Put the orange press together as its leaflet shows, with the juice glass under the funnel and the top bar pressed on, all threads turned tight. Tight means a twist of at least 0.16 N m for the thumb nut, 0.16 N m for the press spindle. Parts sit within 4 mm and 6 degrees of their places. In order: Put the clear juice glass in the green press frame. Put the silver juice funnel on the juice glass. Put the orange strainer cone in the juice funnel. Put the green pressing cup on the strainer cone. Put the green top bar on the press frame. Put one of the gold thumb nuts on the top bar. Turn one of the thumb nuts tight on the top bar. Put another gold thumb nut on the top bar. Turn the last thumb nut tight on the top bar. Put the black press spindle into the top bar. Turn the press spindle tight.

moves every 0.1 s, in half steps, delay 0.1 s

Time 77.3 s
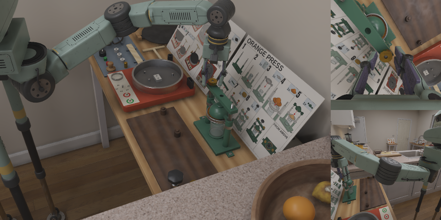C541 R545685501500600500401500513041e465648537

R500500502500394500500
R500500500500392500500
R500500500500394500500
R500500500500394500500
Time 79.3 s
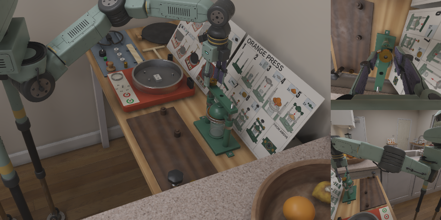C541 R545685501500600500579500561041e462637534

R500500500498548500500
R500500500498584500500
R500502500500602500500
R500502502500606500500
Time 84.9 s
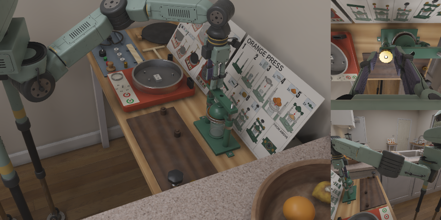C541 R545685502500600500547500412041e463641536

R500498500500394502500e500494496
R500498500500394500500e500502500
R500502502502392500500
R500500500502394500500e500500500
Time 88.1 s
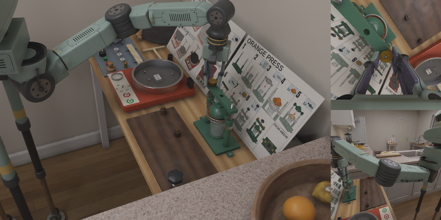C541 R545686501500600500407500537028e466650538

R500500502500606500500
R500500500500608500500
R500500500500606500500e496490500
R500500502500606500500
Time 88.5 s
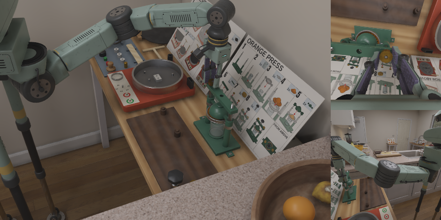C541 R545686501500600500462500592028e466651537

R500500502500594500500
R500500502500580500500
R500500502500548500500
R500500500500518500500
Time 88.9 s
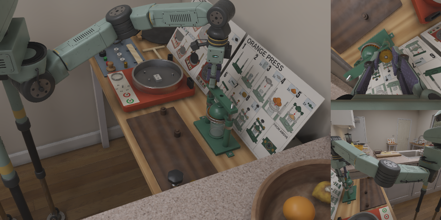C541 R545686501500600500525500597028e466651537

hold
hold
R500500502500466500513
R500500502500432500500
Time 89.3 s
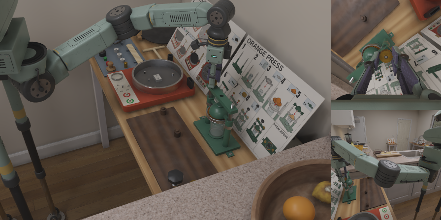C541 R545686501500600500526500596028e466651537

R500500500500408500500
R500500498500400500500
R500500500500394500500
R500500500500390500500e494482498
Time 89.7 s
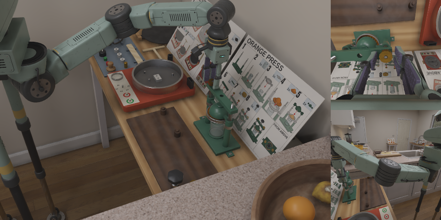C541 R545686501500600500459500591041e466649537

R500500500500392500500
R500500500500392500500
R500500500500392500500
R500500502500394500500
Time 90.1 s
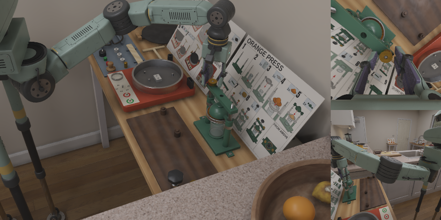C541 R545686501500600500406500533041e465646537

R500500500500394500500
R500500500500394500500
R500498500500392500500
R500500500500392500500
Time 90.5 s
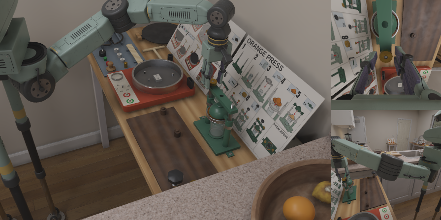C541 R545686501500600500410500455041e464643537

R500500500500394500500
R500500500500394500500
R500500500500392500500
R500500500502394500500e500496498
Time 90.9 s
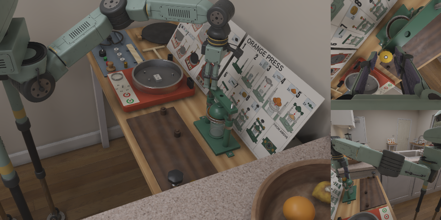C541 R545686501500600500469500405041e462640536

R500500500500392502500
R500500500500392500500
R500498500500394500500e500504502
R498500500500392500500
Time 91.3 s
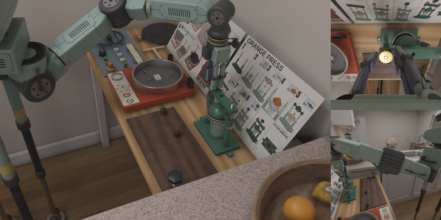C541 R545686502500600500547500412041e462638535

R500502502500394500500
R500500500502394500500e502504500
R500498498500392500500
R500500500500390500500
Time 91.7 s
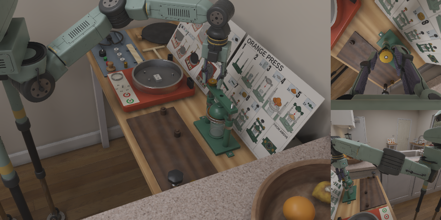C541 R545686501500600500596500472041e462639535

R500500500500394500500e502500500
R500500500500394500500e504510504
R500502500500406500500
R500500500500424502470
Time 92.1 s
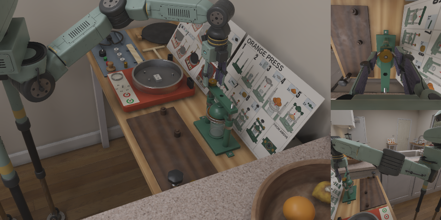C541 R545686502500600500588500548041e462639536

R500498500500484500500
R500500500500548500500
R500502500500586500500
R500500500500600500500
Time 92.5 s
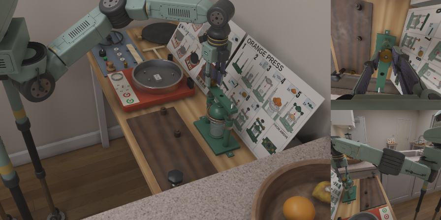C541 R545686501500600500589500546028e462639535

R500500500498606500500
R500500500498608500500
R500500500500606500500
R500500500500608500500
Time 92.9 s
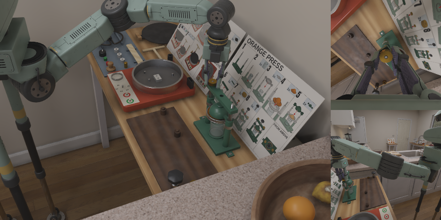C541 R545686501500600500595500469028e463642536

R500500500500606500500
R500500500500608500500
R500500500498604500500
R500500500498606500500
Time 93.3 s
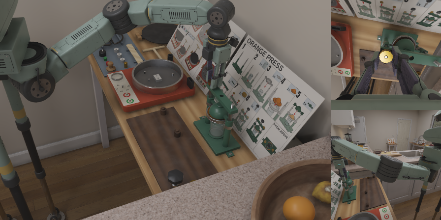C541 R545686502500600500545500411028e464645537

R500500500500606500500
R500500500500606500500
R500500500498606500500
R500500500498606500500
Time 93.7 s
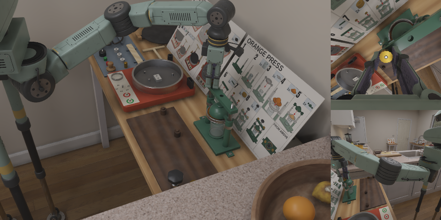C541 R545686502500600500467500406028e465648537

R500500500498604500500
R500500500500606500500
R500500500500608500500
R500500500498606502500e498504500
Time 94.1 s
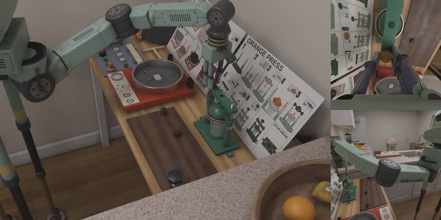C541 R545686501500600500410500456028e466650538

R500500500500606500500e496492500
R498500500500604500500
R500500500500588502500
R500500502500570500500
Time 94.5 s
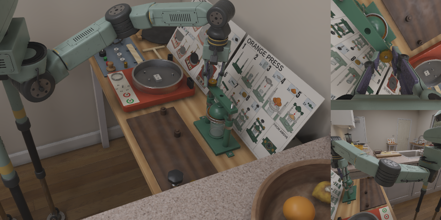C541 R545686501500600500405500531028e466650538

R500500502500558500500
R500500502500546500500
R500500502500528500500
hold
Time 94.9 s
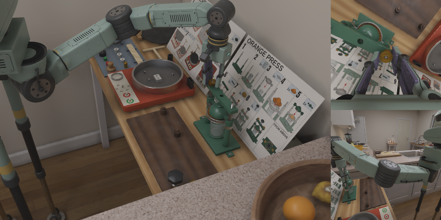C541 R545686501500600500424500564028e466651538

hold
R500500502502500500515
hold
hold
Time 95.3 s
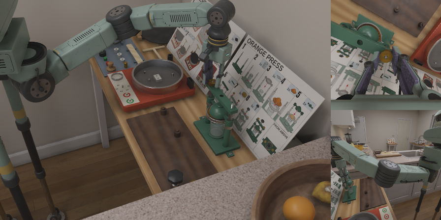C541 R545686501500600500425500566030e466651538

hold
hold
hold
hold
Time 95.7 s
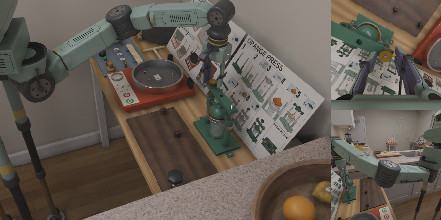C541 R545686502500600500425500566043e466651538

hold
R498490498
R496476498500498500500
R488466495500492500500
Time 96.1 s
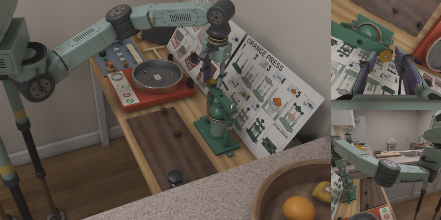C541 R545684501500600500425500566043e466651537

R477466489500484500500
R465476486500474500500
R459488484500466500500
R455494483498462500500
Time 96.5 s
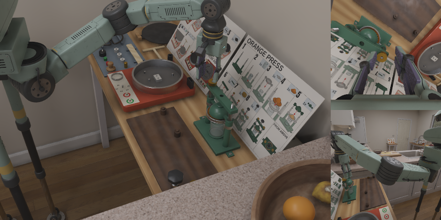C541 R539678499500600500416500554043e464647538

R455498481498462502500
R456502474500462502500
R464504472500464500505
R470506470500464500500
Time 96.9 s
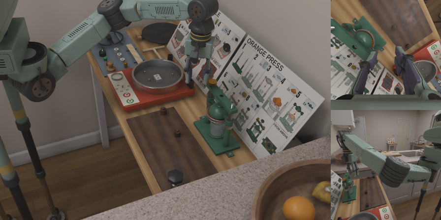C541 R529678494500600500404500528043e459645543

R474510467498462502500
R482514465498462502500
R488516465500462500500
R492520460500462500500
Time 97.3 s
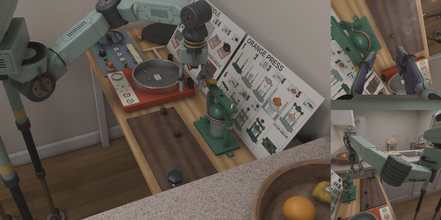C541 R525681487500600500400500499048e458644544

R496522460500464500500
R498524458500462500500
R501524456500462500500
R501524456500464500500
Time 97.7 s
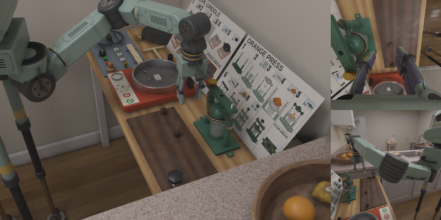C541 R524686478500600500404500471048e460642541

R503526456498464500500
R503526456498462500500
R501526454500462500500
R501526454500464500500
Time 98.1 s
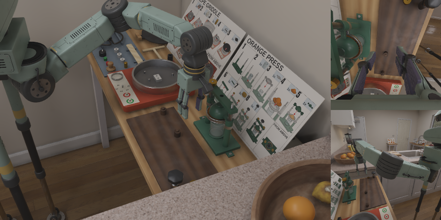C541 R524691468500600500416500446048e464642535

R503526456500464500500
R503526454500462500500e525520475
R503524456500462498500e527530476
R503526456500464498500
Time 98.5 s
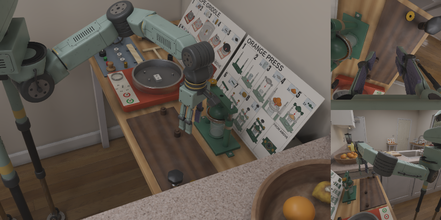C541 R525697458499600500434500425048e469644529

R501526454500462500500
R501524456500462500500
R503526456500462500500
R503526454498464500500
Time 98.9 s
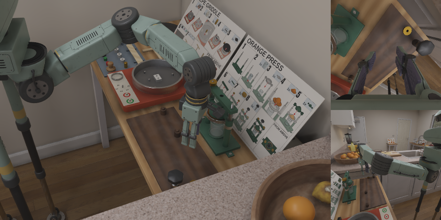C541 R526703448500600500459500409048e473646523

R502526456500464498500
R503526456500462498500
R503524456500464500500
R502526458500464500500
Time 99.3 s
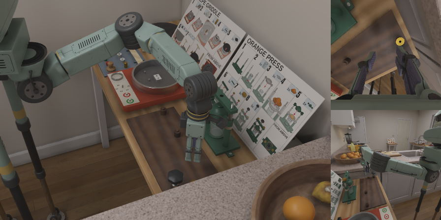C541 R526708439500600500486500401048e477647515

R502526462500462500500
R502528466500462498500
R502528470498462498500
R501528478498464500500
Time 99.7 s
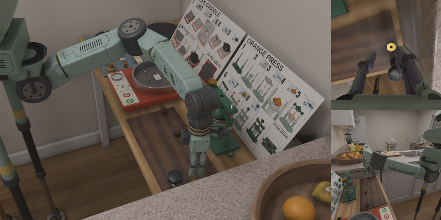C541 R527714430500600500514500401048e479648508

R501528482500468500500
R501524490500476500500
R500516494500484500500
R500506498500492500500
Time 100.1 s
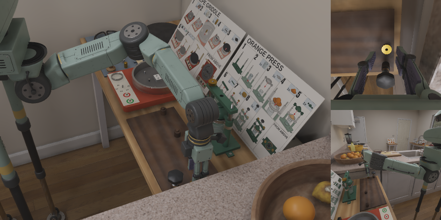C541 R527720427499600500535500406048e481650505

hold
hold
R500516500500500498494
R500532500
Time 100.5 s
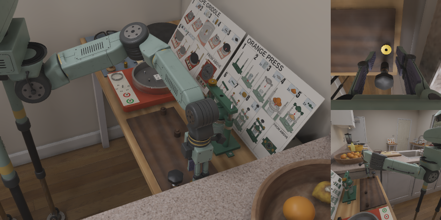C541 R527720427500600500537500407048e481651504

R500544500
R500544498
R500534498
R500522500
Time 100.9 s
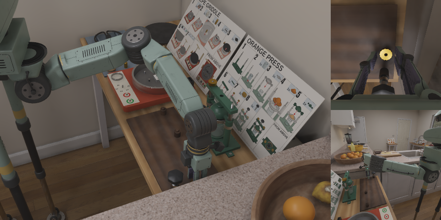C541 R527729427500600500537500407042e482654504

R500510500
hold
hold
R500500500500500500469
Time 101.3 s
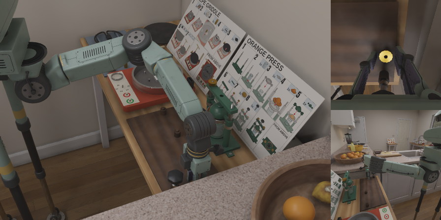C541 R527731427500600500537500407042e482656504

hold
hold
hold
hold
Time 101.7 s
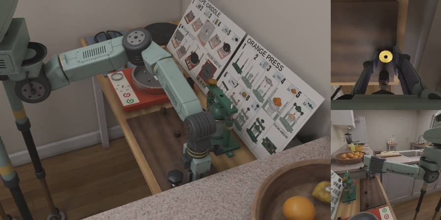C541 R527731427500600500537500407029e482656504

hold
hold
hold
hold
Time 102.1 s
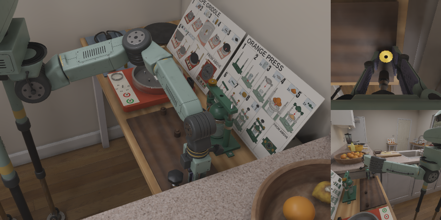C541 R527731427500600500537500407028e482656504

hold
R502486502
R502470504
R505450512500494500500
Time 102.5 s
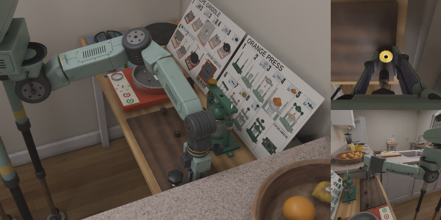C541 R527729427500600500537500407028e482655504

R509434520500488502500
R514428531500478502500
R518428541500470500500
R523432551500466500500e486482529
